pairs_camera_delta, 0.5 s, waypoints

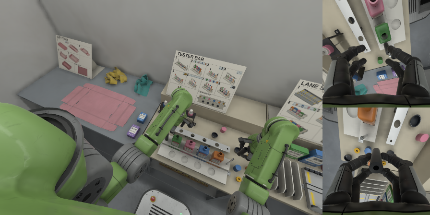R 431 229 688, 1 60 80, 16 -79 59, 16, tips 18 -16 146, 18 16 146, -18 6 143, -18 -8 144. L 81 109 767, -1 58 81, -72 56 -41, 50, tips 18 33 147, 18 -33 146, -18 -33 146, -18 33 147. Base. Camera 852, 0 -61 -80

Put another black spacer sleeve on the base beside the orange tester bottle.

R: position x=-42 y=+13 z=-28 rotation rx=-0.6 ry=-0.8 rz=-0.1 grip=-15 thumb thumb_x=+0 thumb_y=+7 thumb_z=-3 index index_x=+0 index_y=-11 index_z=-4 middle middle_x=+0 middle_y=-2 middle_z=-1 ring ring_x=+0 ring_y=+2 ring_z=+0 | L: position x=+135 y=+25 z=+39 rotation rx=-1.5 ry=-10.4 rz=-15.3 grip=-1 thumb thumb_x=+0 thumb_y=-1 thumb_z=+0 index index_x=+0 index_y=+0 index_z=+0 middle middle_x=+0 middle_y=+1 middle_z=+0 ring ring_x=+0 ring_y=+0 ring_z=+0 | base forward=+0 left=+0 turn_left=+0.0
